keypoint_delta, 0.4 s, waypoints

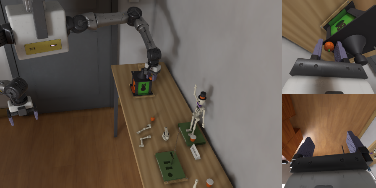R -478 899 915, 0 100 0, 89 0 46, 94. L 142 1022 1486, 0 100 0, -80 0 60, 36. Base. Camera 1166, 4 62 79, 100 -7 0

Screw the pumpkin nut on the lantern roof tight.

R500500500 L499500499512500473490500527 B500500500
